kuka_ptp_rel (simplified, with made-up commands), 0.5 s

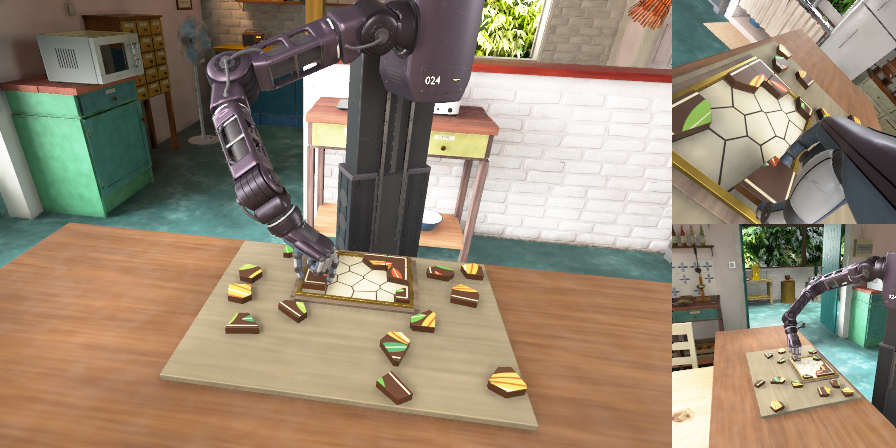R joints -15 74 -15 91 114 -46 -82, 333 -369 43, 0 0 -100, 49 87 1, 27, tips 12 12 104, 13 64 105, 5 38 52, -9 36 47, -18 35 43. Torso joints 805. Base. Camera 926 -572 497, -81 33 -48, 35 93 4

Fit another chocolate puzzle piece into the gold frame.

PTP_REL {A1 1.23, A2 -1.51, A3 -0.65, A4 -1.62, A5 -0.80, A6 -0.82, A7 -0.80}
GRIP(11.8)
SET_index({index_x 0.4, index_y 1.9, index_z 0.6})
